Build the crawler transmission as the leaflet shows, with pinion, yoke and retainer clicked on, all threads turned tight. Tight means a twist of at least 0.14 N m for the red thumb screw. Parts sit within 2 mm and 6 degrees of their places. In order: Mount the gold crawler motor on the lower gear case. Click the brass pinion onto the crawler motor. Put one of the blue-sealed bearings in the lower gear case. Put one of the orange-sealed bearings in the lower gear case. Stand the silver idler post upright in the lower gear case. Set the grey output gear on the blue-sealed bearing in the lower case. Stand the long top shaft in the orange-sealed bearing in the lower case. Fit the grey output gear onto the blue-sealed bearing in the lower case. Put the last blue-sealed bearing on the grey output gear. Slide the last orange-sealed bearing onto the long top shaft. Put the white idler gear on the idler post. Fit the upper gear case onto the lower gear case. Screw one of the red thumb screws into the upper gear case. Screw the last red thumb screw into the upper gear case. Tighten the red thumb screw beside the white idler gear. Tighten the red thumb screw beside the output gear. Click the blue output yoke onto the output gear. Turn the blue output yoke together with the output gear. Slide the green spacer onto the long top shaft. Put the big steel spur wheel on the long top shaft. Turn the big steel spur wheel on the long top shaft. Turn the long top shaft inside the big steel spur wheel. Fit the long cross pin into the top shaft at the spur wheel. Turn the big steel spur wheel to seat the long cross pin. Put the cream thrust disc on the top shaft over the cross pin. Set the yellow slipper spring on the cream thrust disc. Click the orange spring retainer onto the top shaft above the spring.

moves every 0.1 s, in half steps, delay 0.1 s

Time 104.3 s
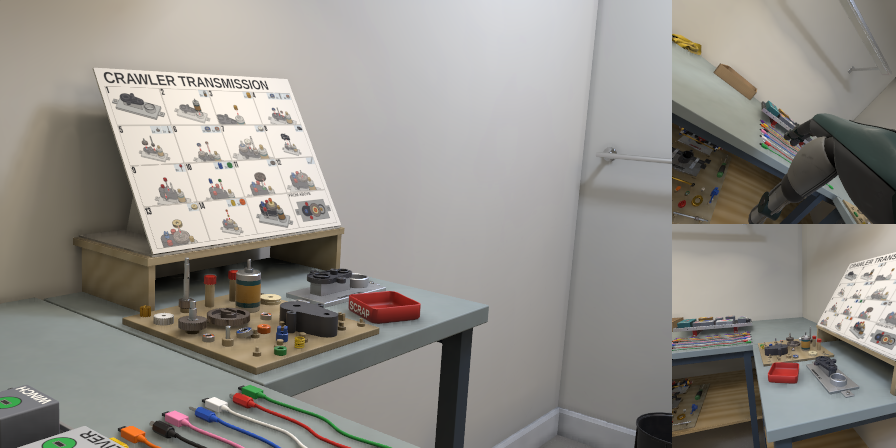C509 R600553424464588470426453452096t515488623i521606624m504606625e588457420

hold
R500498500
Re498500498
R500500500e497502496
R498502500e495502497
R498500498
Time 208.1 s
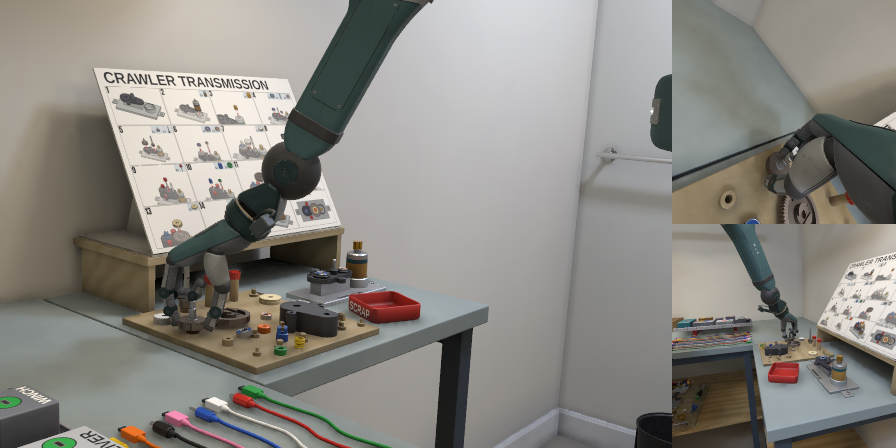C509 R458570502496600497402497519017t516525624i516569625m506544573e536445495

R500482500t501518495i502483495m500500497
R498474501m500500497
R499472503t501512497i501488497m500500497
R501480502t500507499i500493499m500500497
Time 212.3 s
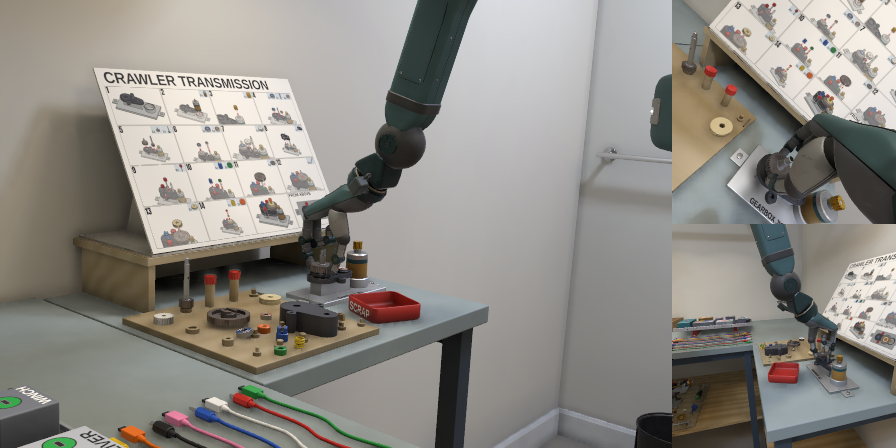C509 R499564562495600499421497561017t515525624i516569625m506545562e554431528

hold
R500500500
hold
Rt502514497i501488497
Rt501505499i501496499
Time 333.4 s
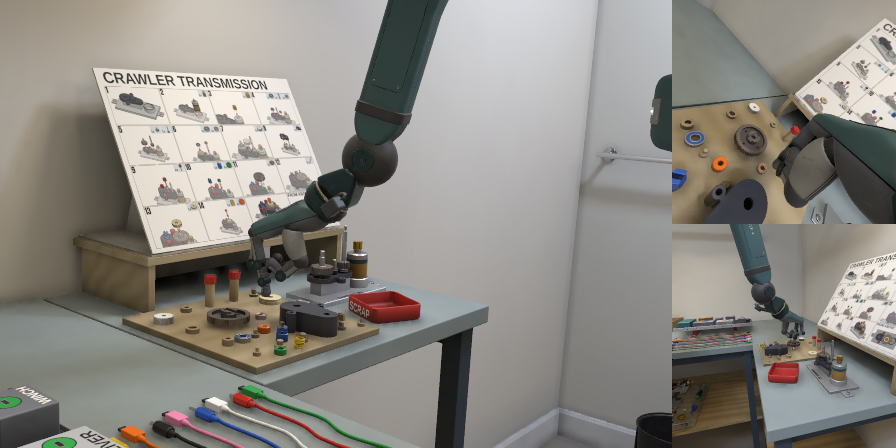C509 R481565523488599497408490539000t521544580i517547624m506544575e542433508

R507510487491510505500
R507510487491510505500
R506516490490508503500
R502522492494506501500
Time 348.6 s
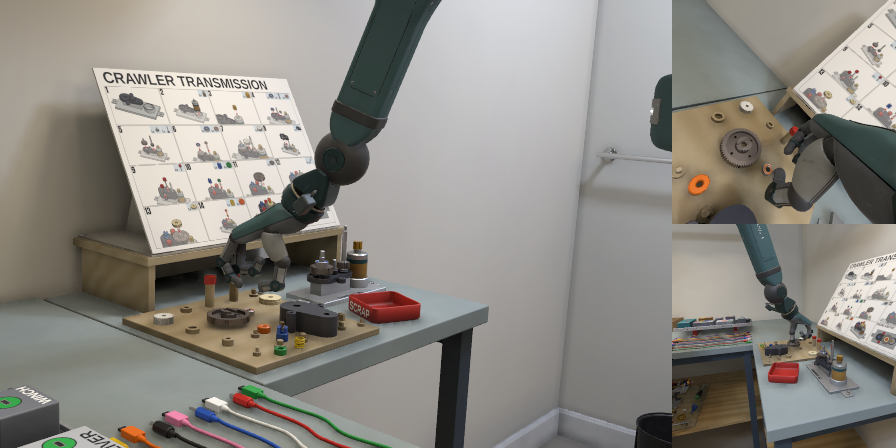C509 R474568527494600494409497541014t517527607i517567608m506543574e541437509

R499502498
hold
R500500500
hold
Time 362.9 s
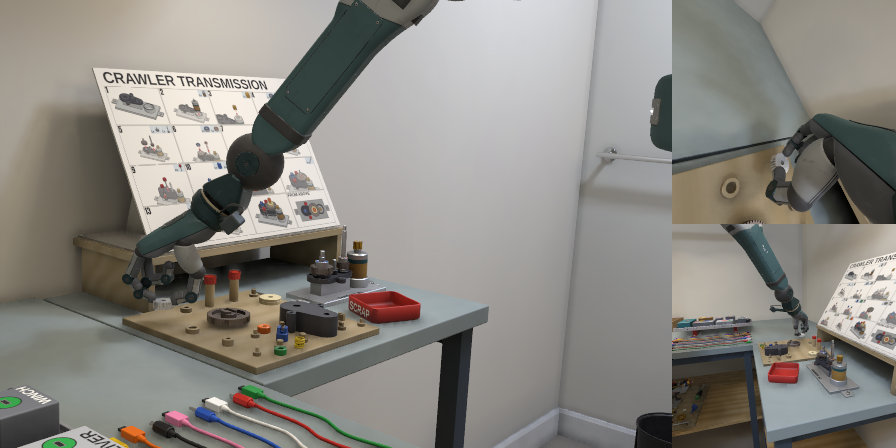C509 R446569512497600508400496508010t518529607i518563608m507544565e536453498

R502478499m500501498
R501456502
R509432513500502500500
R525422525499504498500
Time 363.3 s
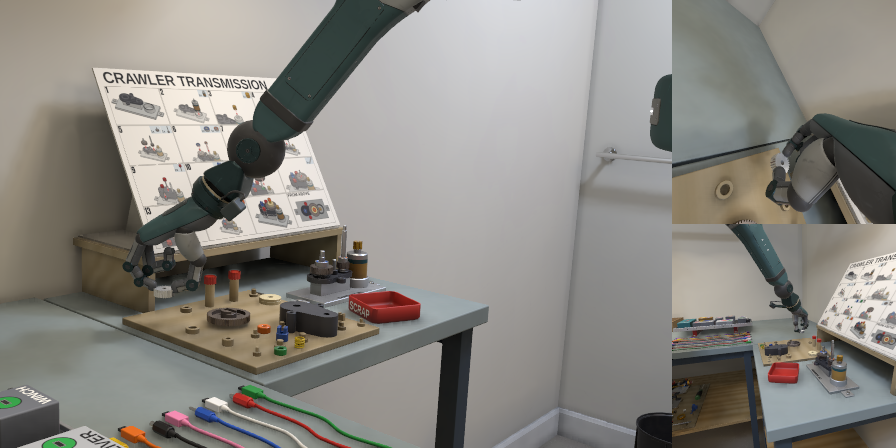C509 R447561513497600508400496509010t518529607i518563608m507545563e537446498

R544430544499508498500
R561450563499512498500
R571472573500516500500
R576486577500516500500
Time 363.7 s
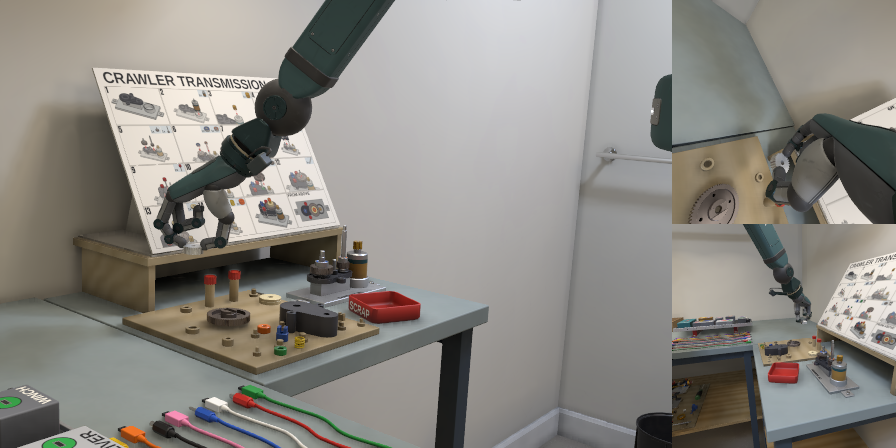C509 R458550524498600508401496517010t518529607i518563608m507545563e542430504

R578496578499516498500
R577498581499518498500
R577500581500518500500
R578500583500518500500
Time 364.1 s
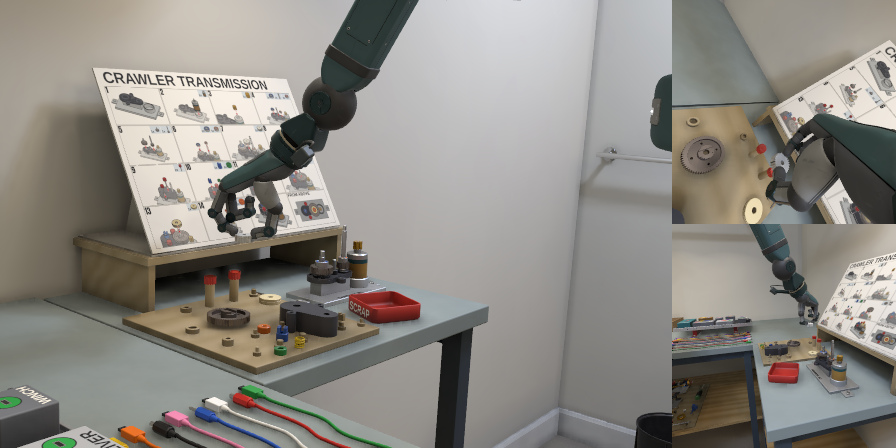C509 R474549539499600508404496529010t518529607i518563608m507545563e548424512

R578500583500518500500
R579500580499520498500
R579502580499520498500
R577504581502520499500
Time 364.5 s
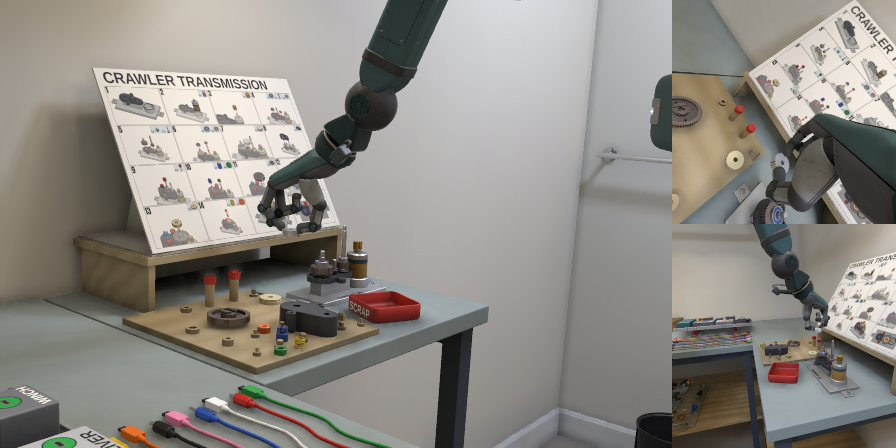C509 R490549555500600508409497542010t518529607i518563608m507545563e554420521

R571518573502518499500
R561532563500516500500
R541542542499510498500
R522540524500506500500
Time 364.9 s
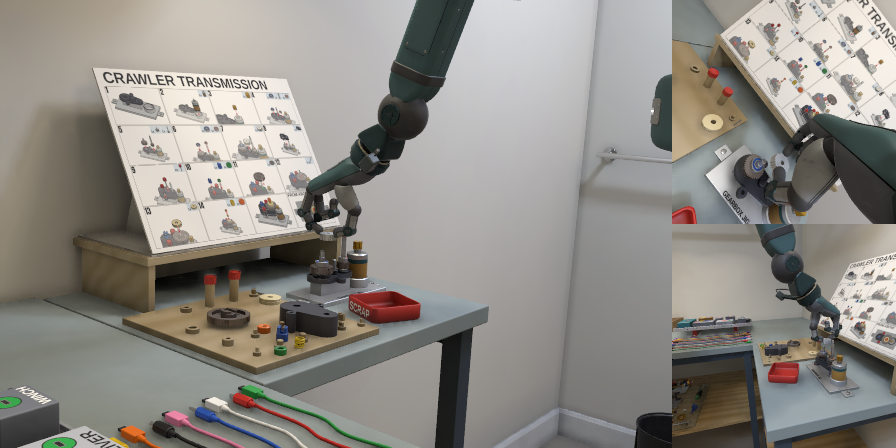C509 R502555567501600508415497552010t518529607i518563608m507545563e558423529

R511532512
R506520506
hold
R500502500
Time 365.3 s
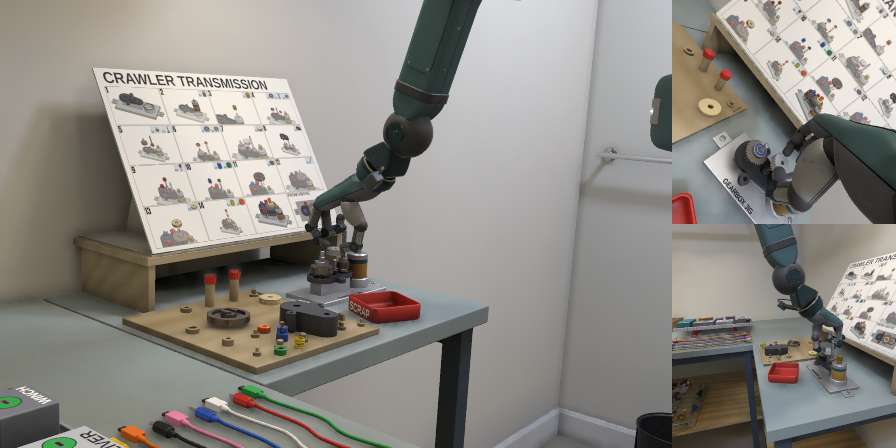C509 R504560569501600508415497553010t518529607i518563608m507545563e557427531

hold
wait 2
R500506500
R500512500
R499514498
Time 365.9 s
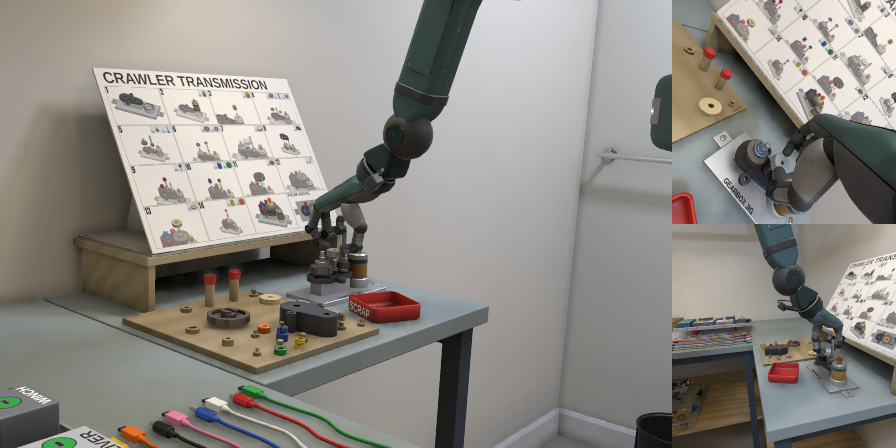C509 R504561568501600508415497553010t518529607i518563608m507545563e557428531

R500510500
R500504500
hold
hold
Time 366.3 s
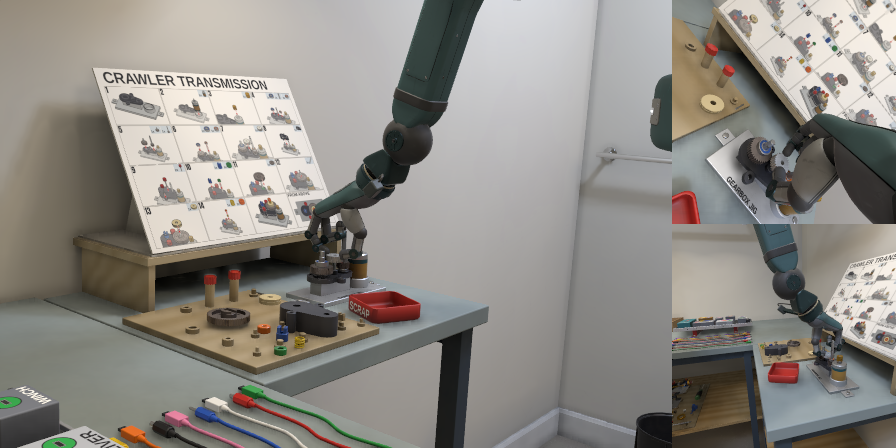C509 R504562568501600508415497553010t518529607i518563608m507545563e556429531

R500510500
R500518500
R500518500
R500512500
R500506500
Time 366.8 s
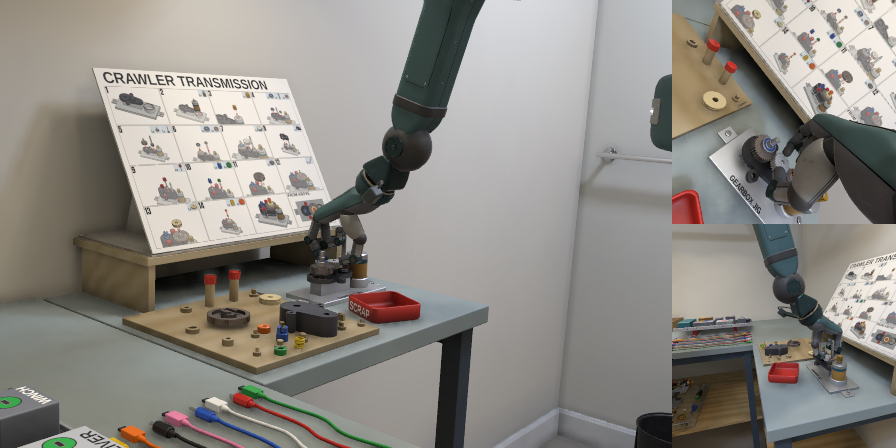C509 R504565568501600508415497553010t518529607i518563608m507545563e556432532

hold
hold
hold
hold
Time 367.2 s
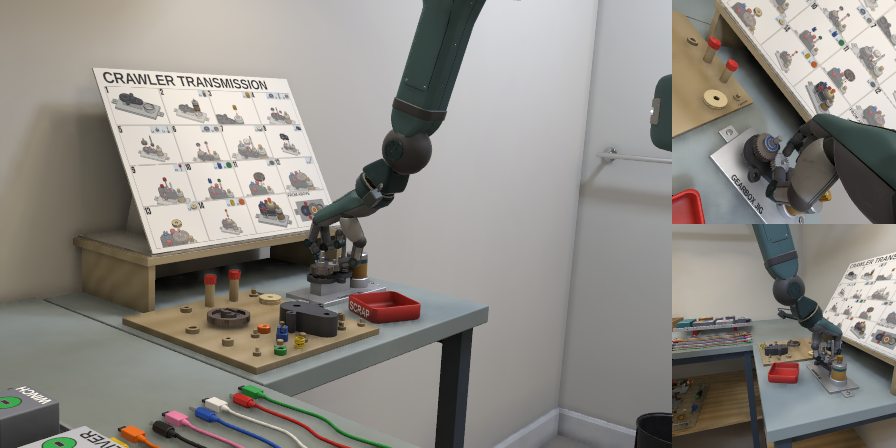C509 R504566568501600508415497553010t518529607i518563608m507545563e555432532

Rt500503499i501496499
Rt500499500i500499500
Rt500498500i500502500
Rt499495501i499505500
Rt499496500i499506500m500500501
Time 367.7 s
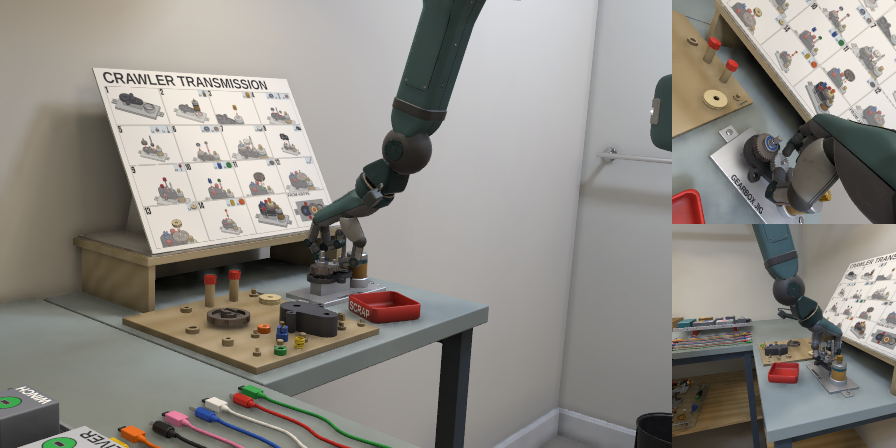C509 R504566568501600508415497553014t517526607i518565608m507545563e555432532

Rt500498499m500499505
Ri500502499m500498507
Rm500498507
R496492497m500500506
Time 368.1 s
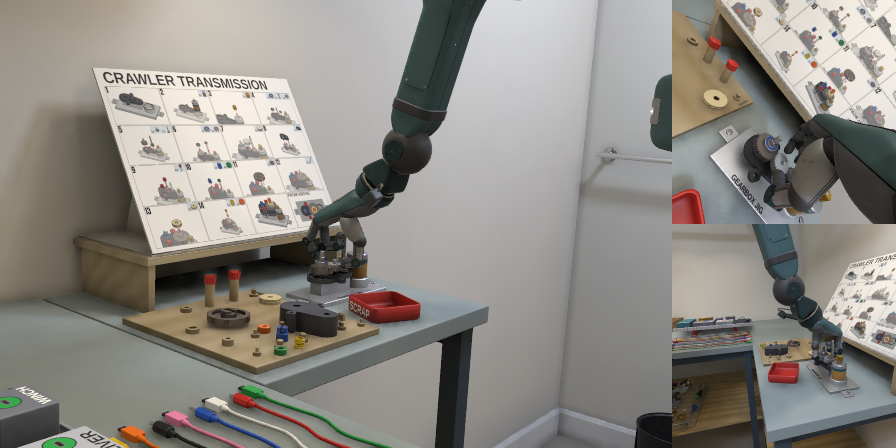C509 R504566568501600508415497553017t517524606i517569608m507543569e555432532

R494476492500498500500m500501504
R486466483500494500500m500501503
R480470475500492500500
R481482476500494500500
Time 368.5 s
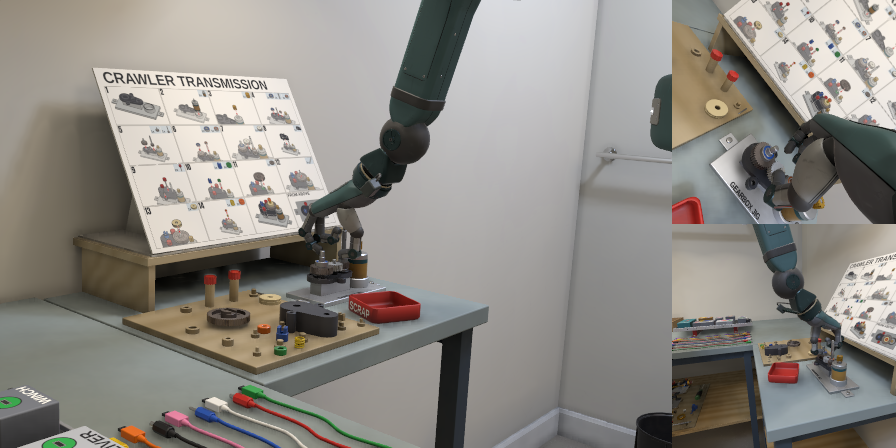C509 R501560565501600509414496550017t517524606i517569608m507543574e555428529

hold
hold
R500500500
hold
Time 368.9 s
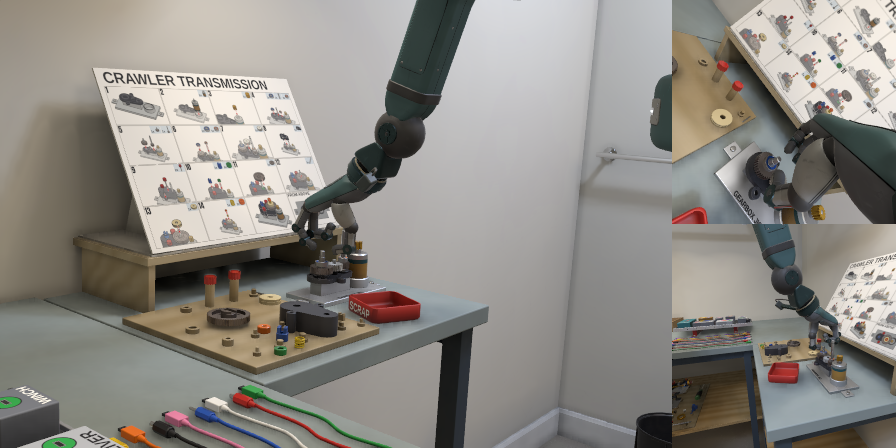C509 R500560564501600509413497549017t517524606i517569608m507544574e555427528

Rt500500501i500501502
Rt500495509i498508511
Rt502482517i497521517
Rt499471515i498529513
Rt500471508i501523505
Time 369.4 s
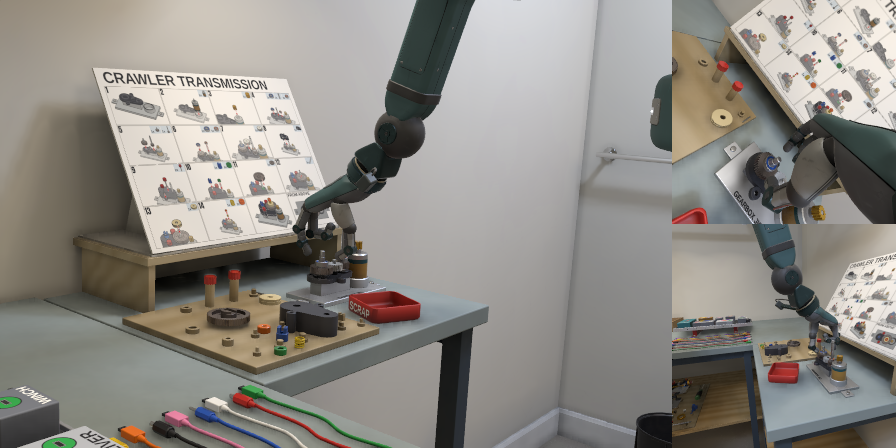C509 R499560564501600509413497549045t518508623i514591625m507544574e555427528

Rt498480501i501513500
Rt498491499i501506499
Rt498497499
hold
R501498493498500501500
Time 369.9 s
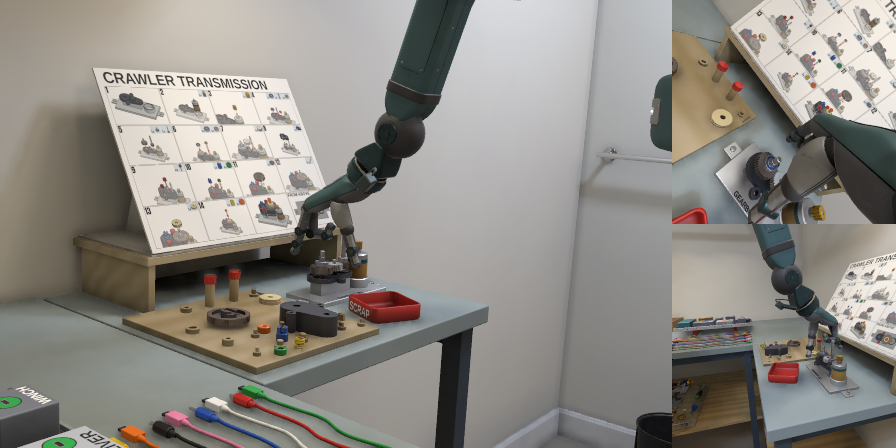C509 R499560564501600509413497549071t515488623i515605624m507544574e555427528

R500496479496502502500
R498494462493504504500
R497494447490506507500
R496494437489506508500
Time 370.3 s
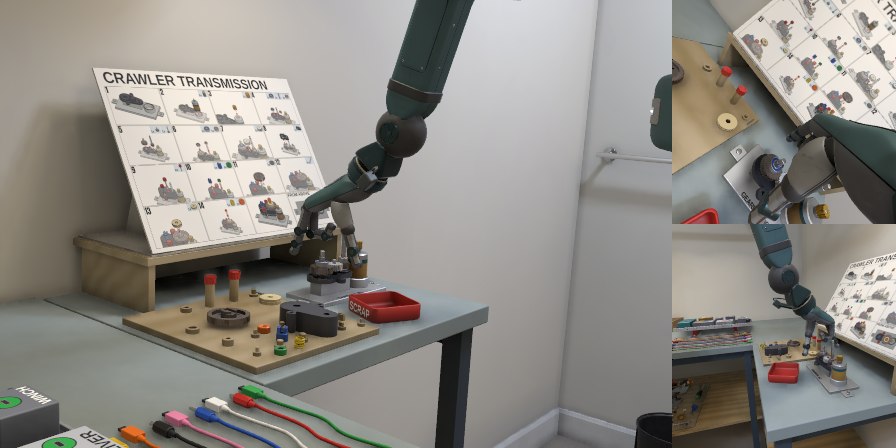C509 R499559558499600505414496551072t515488623i515605624m507544574e554425525

R496496429487508509500
R497496427487508509500
R497498427486506508500
R496500425486506508500
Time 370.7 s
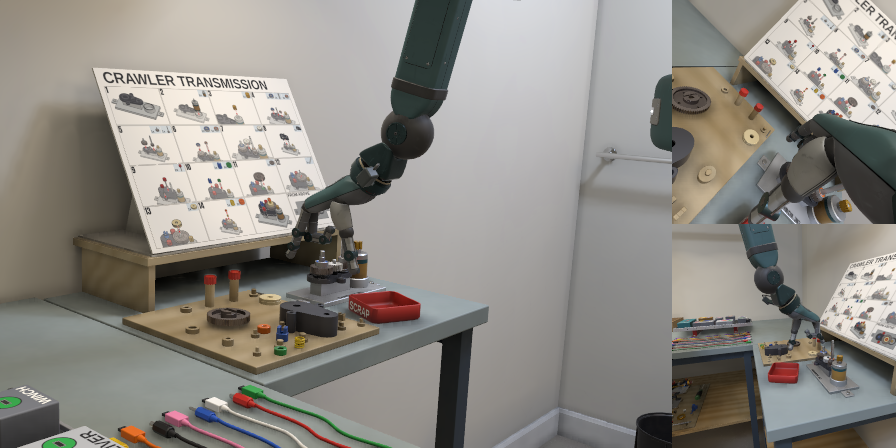C509 R498558544492600497417495556072t515488623i515605624m507544574e552423519

R496502425486506508500
R496504425486506508500
R494506426485506506500
R496510429485504506500
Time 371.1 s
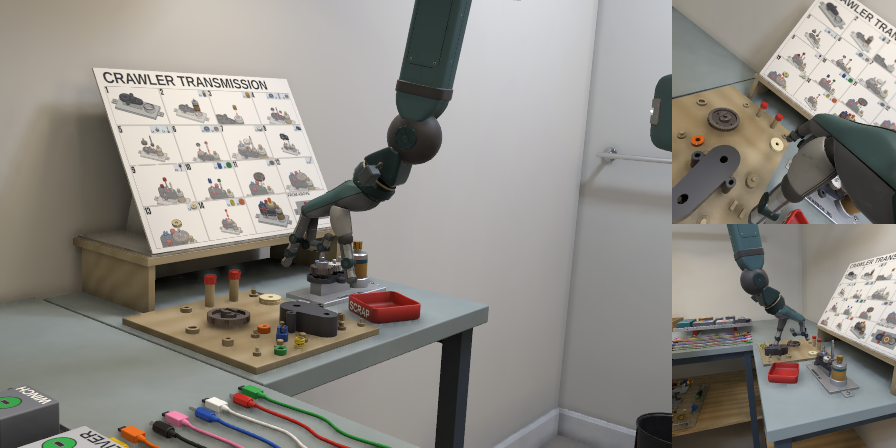C509 R497558529487598487420497559072t515488623i515605624m507544574e548423512

R496512434487504505500
R496512446488504504500
R496510459491502505500
R498508471495502503500
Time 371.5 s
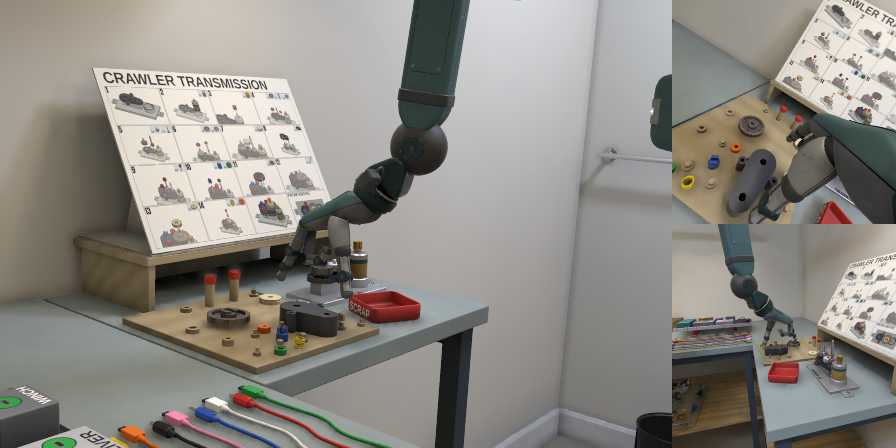C509 R496560516483596479422500562072t515488623i515605624m507544574e545425507

R499506482496500502500
R501504488
hold
hold
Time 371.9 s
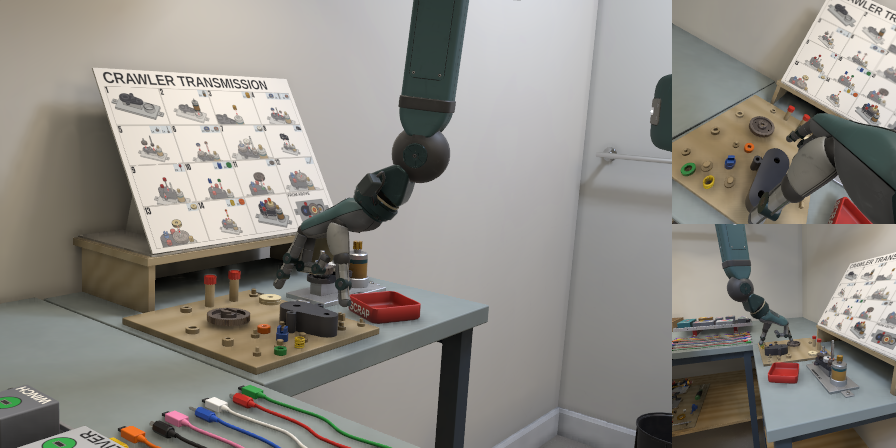C509 R496562513481596477422500562072t515488623i515605624m507544574e545426505

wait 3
R497510499
R497522499
R499528498
R500526500
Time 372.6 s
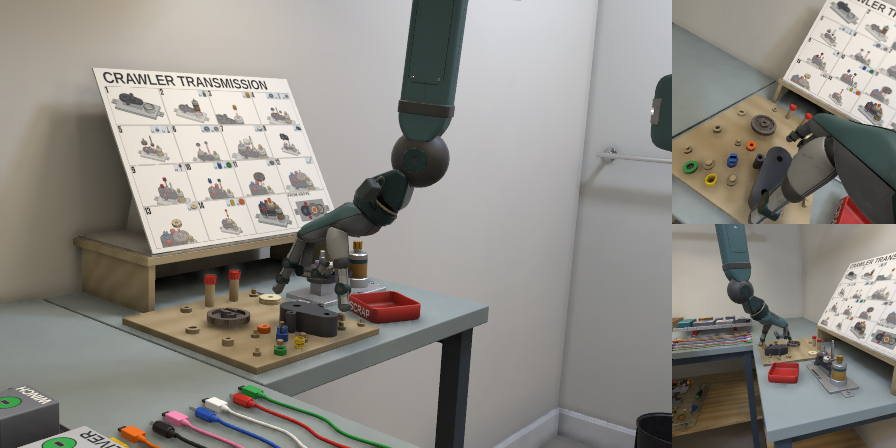C509 R496564513482596477422500562072t515488623i515605624m507544574e543429506

R500520500
R501516502
hold
hold
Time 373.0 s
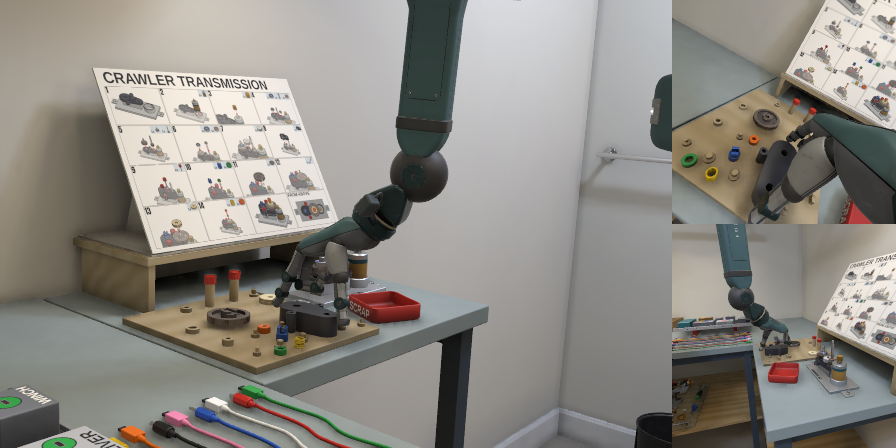C509 R496568513482596477422500562072t515488623i515605624m507544574e542432506

hold
R500500500t500505501i500496501
hold
Rt500504501i500495501
Rt500507501i500493501
Ri500493500
Rt500501500i500499500
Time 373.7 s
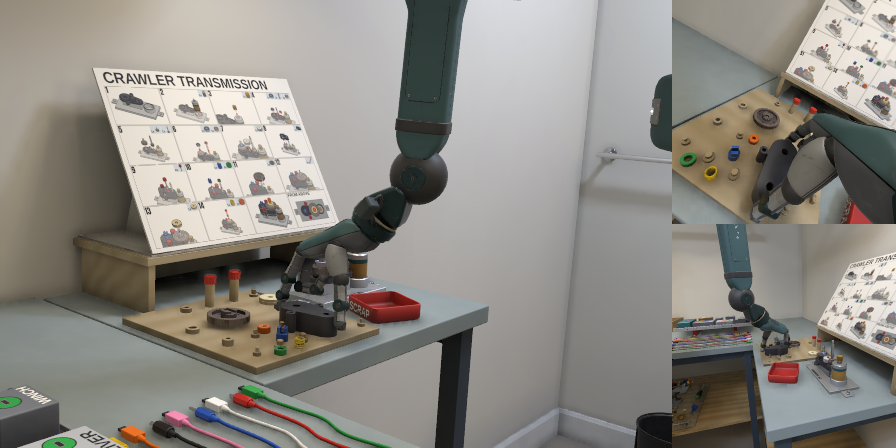C509 R496569513481596477422500562062t515494624i516598625m507544574e542432506

Rt500504501i500495501m500500499
Rt500509502i500491502m500500497
Rt500512502i500488502
Rm500500497
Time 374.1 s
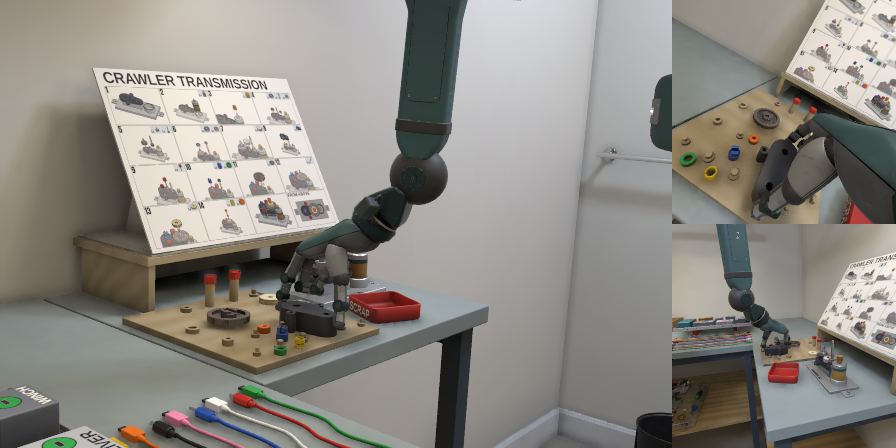C509 R496569513482596477422500562061t515495625i516597625m507544572e542432506

Rt500512502i500488502m500500497
Rm500500497
Rm500500497
hold
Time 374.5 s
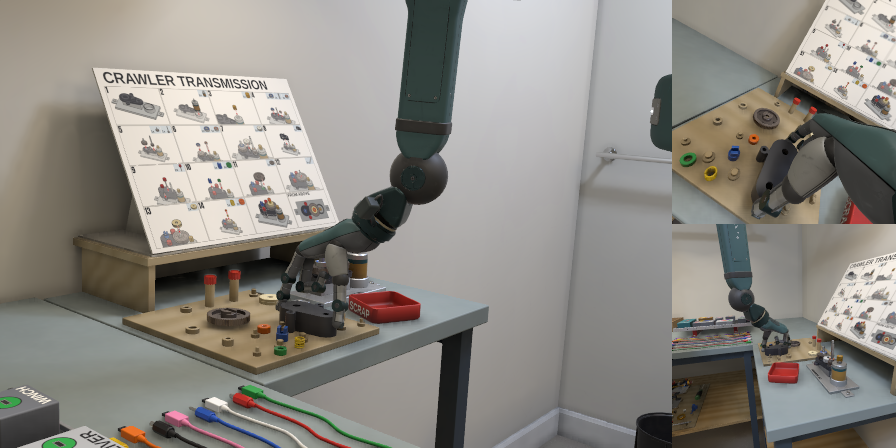C509 R496568513481596477422500562060t515495625i515597626m507544568e542432506

Rm500500497
R500498500
R500490500m500500497
R500480500
R500476500
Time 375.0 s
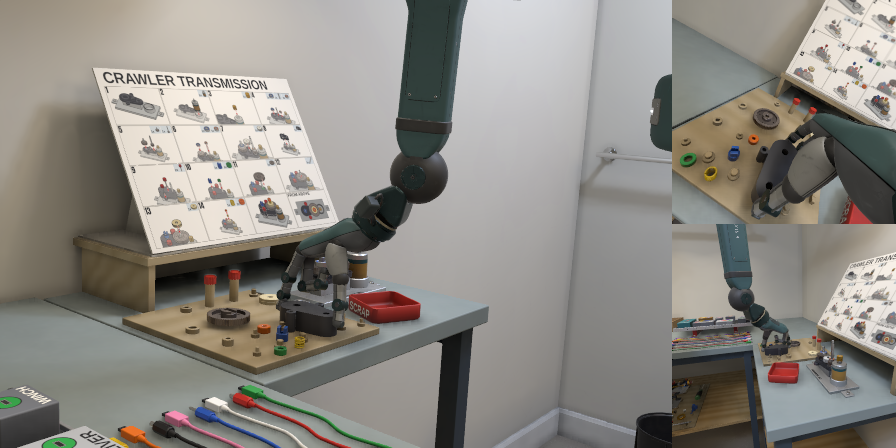C509 R496567513482596477422500562060t515495625i515597626m507544564e543430506

R500478500m500501499
hold
hold
R500500500
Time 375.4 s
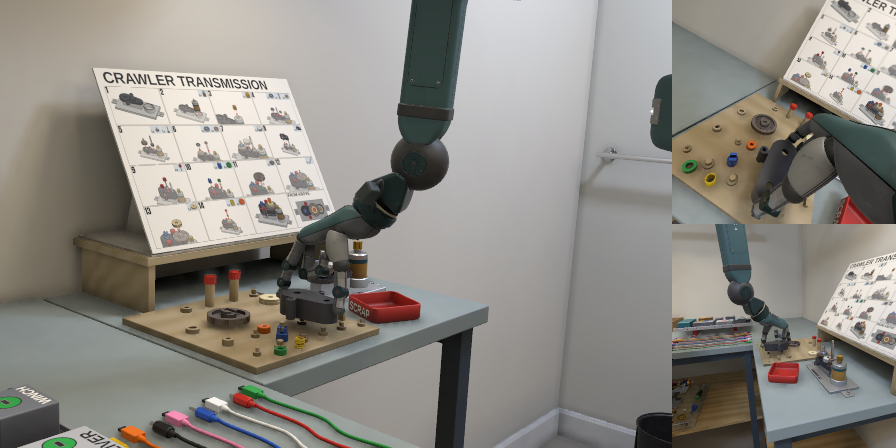C509 R496564513482596477422500562061t515495625i515597626m507545563e544428506

hold
hold
R487500514498504501500
R474500528498506501500
R464500539497508499500
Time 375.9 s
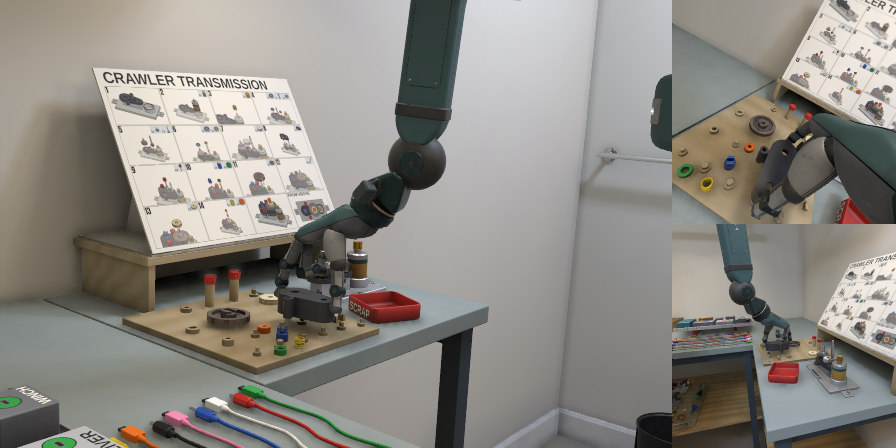C509 R493564515481595477423500564061t515495625i515597626m507545563e544428507

R459500547498510501500
R456500549498510501500
R456504549498510501500
R466512539
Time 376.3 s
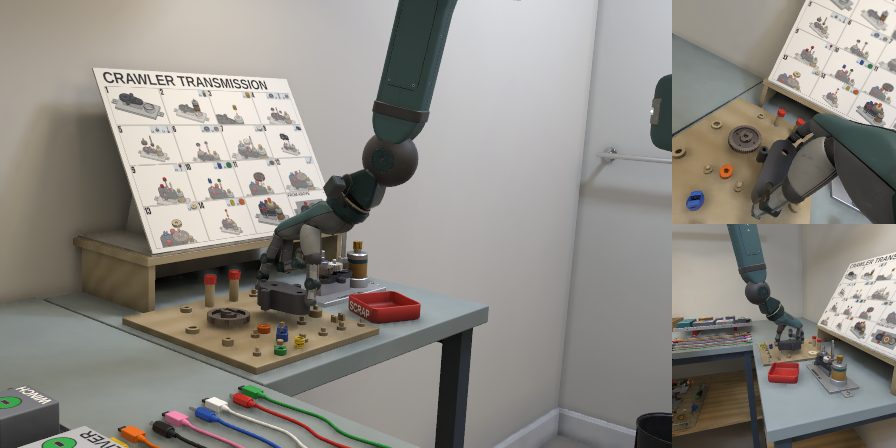C509 R484564525479595476427501569061t515495625i515597626m507545563e544431510

R478520527500504500500
R490520515
R497514506501502502500
R501508502
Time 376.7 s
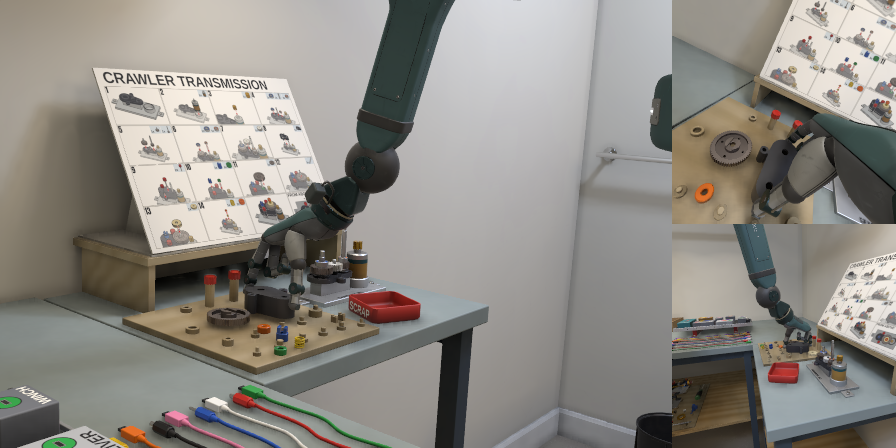C509 R481568528479595476429501570061t515495625i515597626m507545563e543436512

hold
hold
Rt499510501i500490501
R500502500t499508501i500491501
Rt499507501i500492501
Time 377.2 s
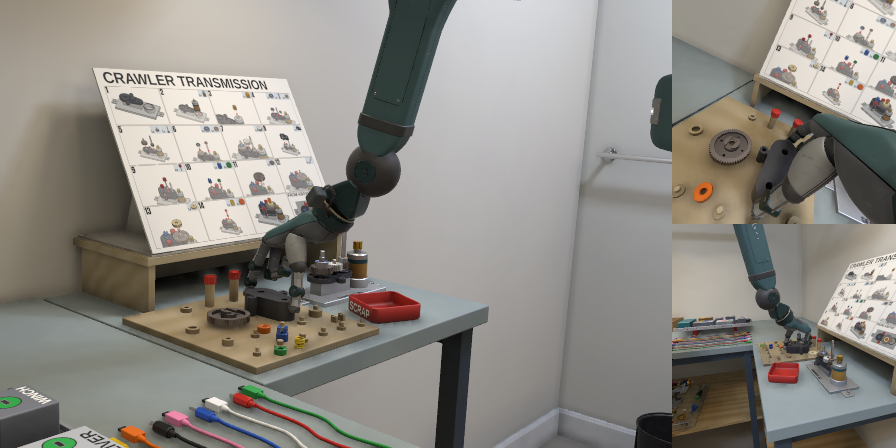C509 R481568528478595477429501570061t515495625i515597625m507545563e543437512

Ri500493501
R500500500506492494500t500507501i500494501m500500501
R499500498512482489500t500506501m500500502
R496498497516476487500i500494501
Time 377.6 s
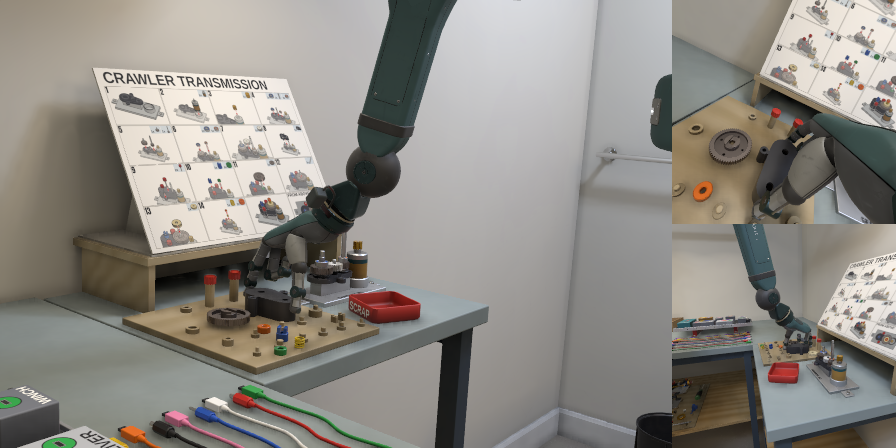C509 R481569529481596478426501567061t515495624i515597625m507545564e543436512

R498500496516476487500m500500502
R498500496514476488500
R498500496515474490500i500494501
R498500496515474490500t500505501
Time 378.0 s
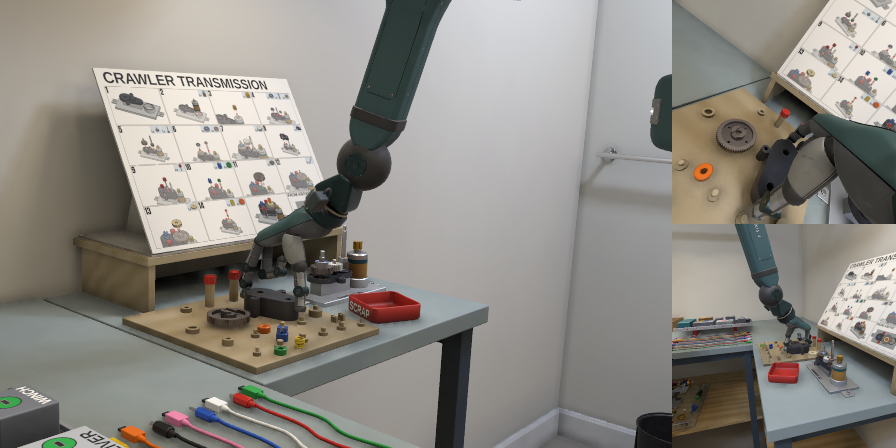C509 R481569528493599486416501554061t515495624i515597625m507545566e543435511

R498500496516474491500m500499501
R500500496516474491500
R500500496517474493500
R500500496517474493500
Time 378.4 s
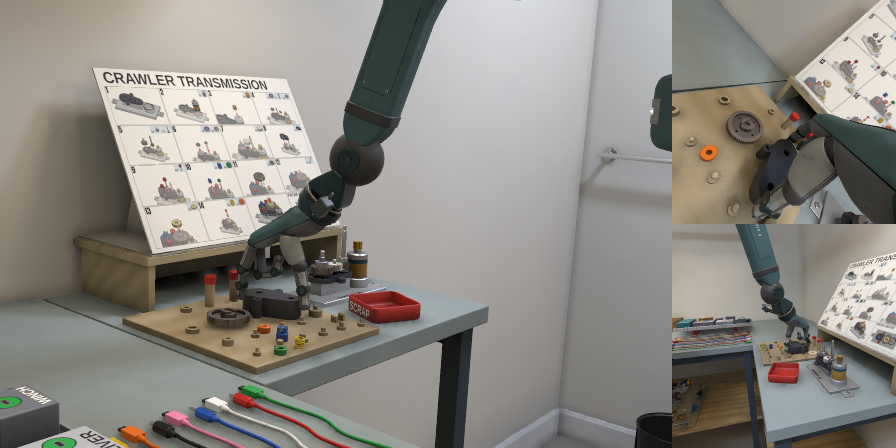C509 R482569528500600497407501537061t515495624i515597625m507544567e543435510

R498500496518474495500
R499500498518474495500
R501500497518474495500
R501500497519474497500
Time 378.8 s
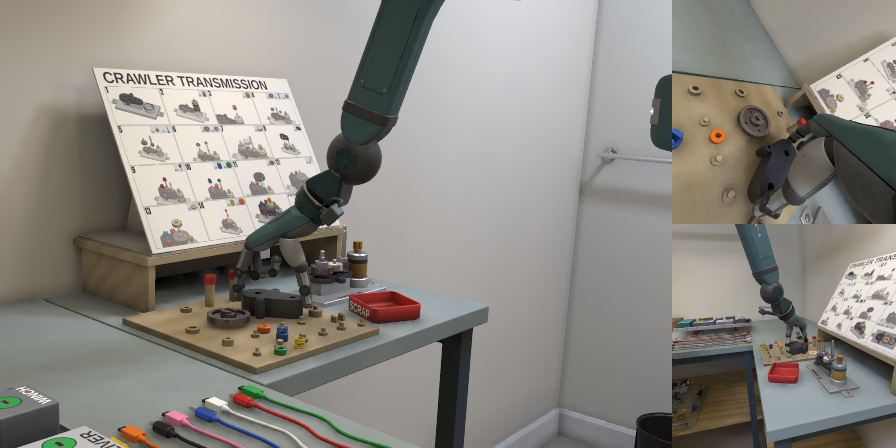C509 R482569528503599510402501519061t515495624i515597625m507544567e542435509

R502500495518474499500
R503502496518474499500
R503502496518476499500
R501502497519476501500
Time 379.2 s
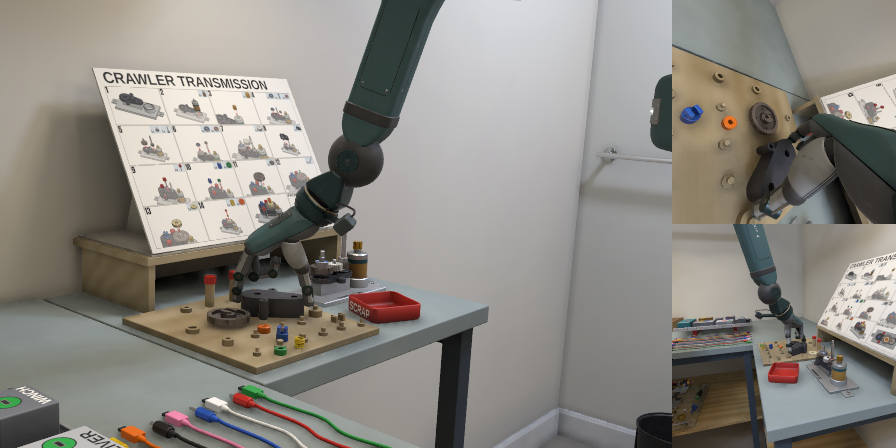C509 R482569528501597524400501501061t515495624i515597625m507544567e542435508

R503500496522476502500
R503500496522476502500
R503502496522476502500
R504502498521478505500
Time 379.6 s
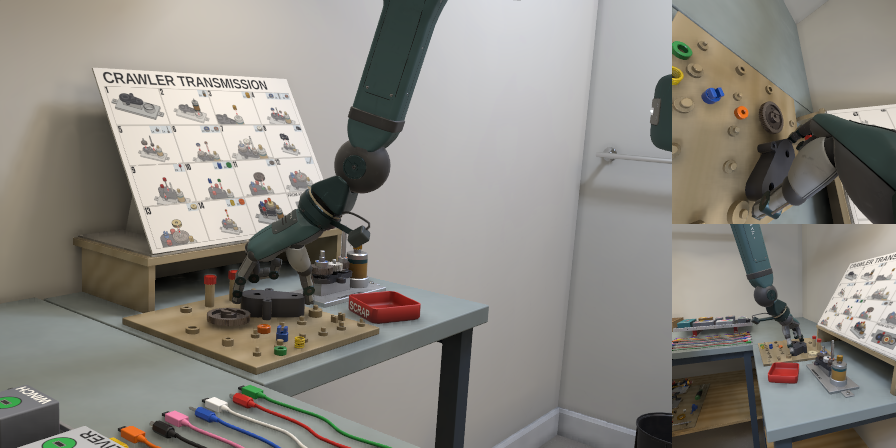C509 R482568528495592538401501484061t515495624i515597625m507544567e541436507

R504502498521480505500
R502500499514488504500
hold
hold
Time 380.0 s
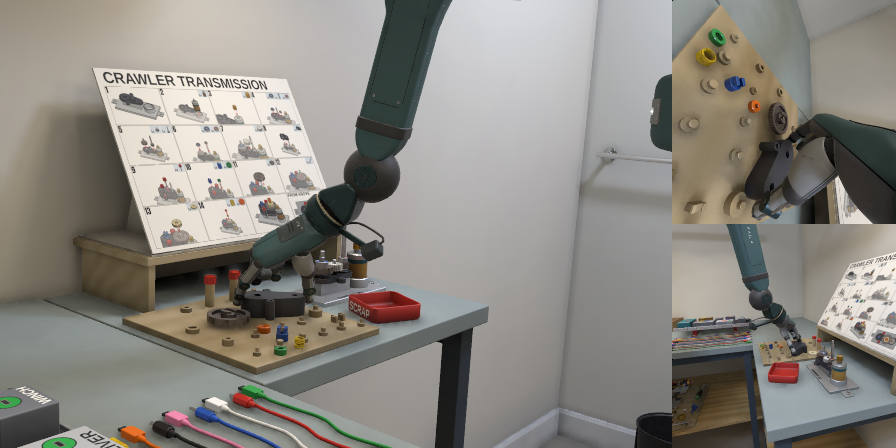C509 R482569528487587547404501472061t515495624i515597625m507544567e541437507

R500500500500500500500
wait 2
Rt500502501i500497501
Rt500499500i500499500
Rt500498500i500502500
Rt500497499i500504499
Rt500495499i500509498m500500502
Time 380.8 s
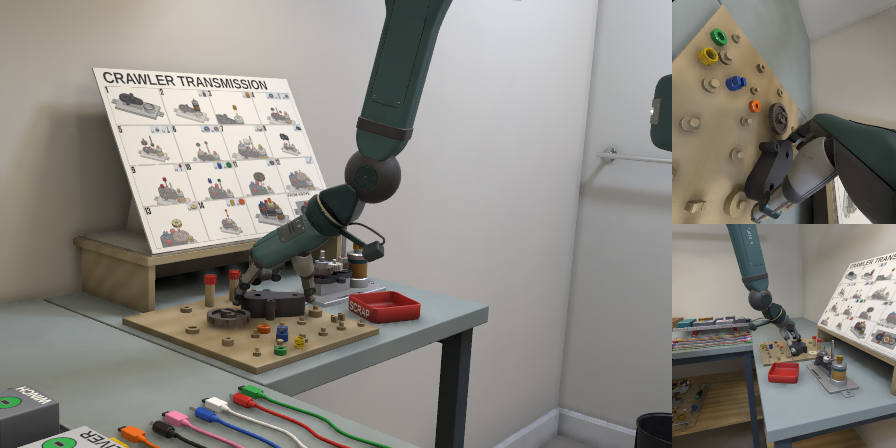C509 R482569528487587547404501472065t514492624i515599625m507544567e541437507

Rt501496499i501507499m500500504
Rm500500505
Rm500500505
hold
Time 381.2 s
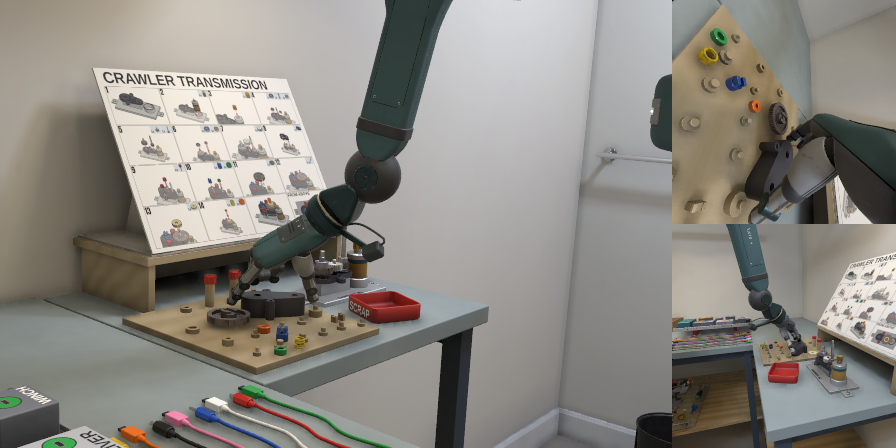C509 R482569528487587547404501472072t515488623i516606623m507543572e541437507

Ri499500500
hold
Rm500500501
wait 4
R500492500
R500476500
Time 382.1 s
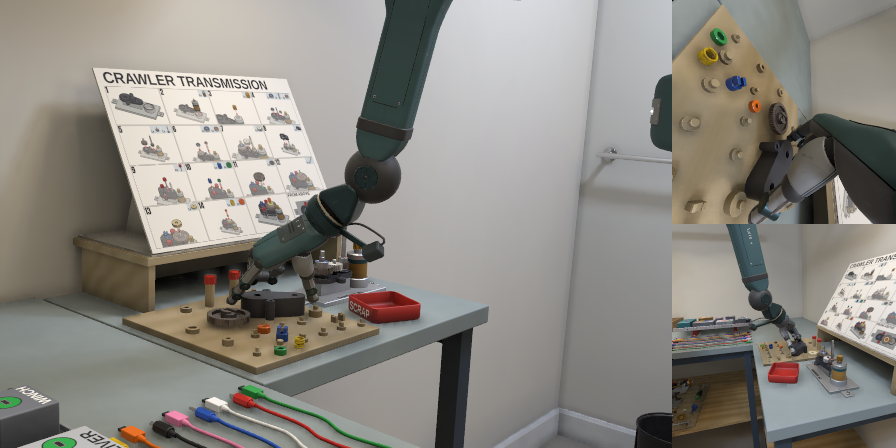C509 R482568528487587547404501472072t515488623i515606623m507543574e541436507

R499468503496506500500
R497476504487514500500
R497488504484516500500
hold
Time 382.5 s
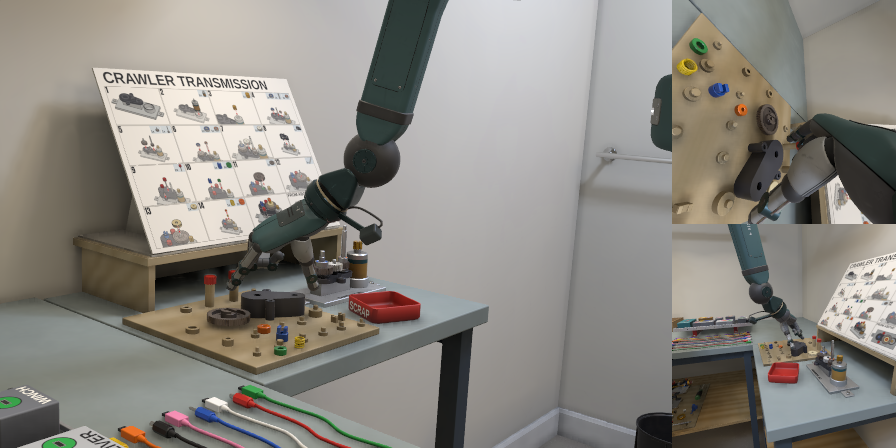C509 R482563528490590542402499479072t515488623i515606623m507543574e543432507

hold
hold
R497498504491512500500t500511501i500488502
R497496506480522501500
